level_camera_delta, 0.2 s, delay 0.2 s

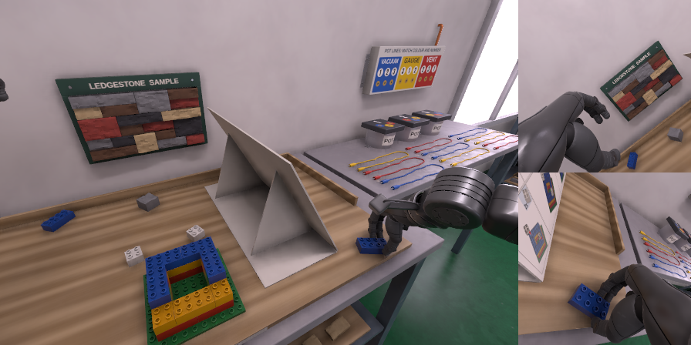R 278 392 381, 0 100 0, 1 0 100, 29, tips 15 21 124, 24 66 126, 7 65 125, -10 40 66, -22 39 59. L -352 66 289, -16 85 50, 27 52 -81, 50, tips 15 -15 124, 24 -79 125, 6 -80 125, -10 -40 66, -22 -39 60. Base. Camera 426, 0 48 88, 100 1 0

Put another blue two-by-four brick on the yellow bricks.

R493462494500500500483t501517496i499492498m499493496r500500495l501500497 L500500500500500500499t500499500i500500500m500500500r500500500l500500500 B500500500
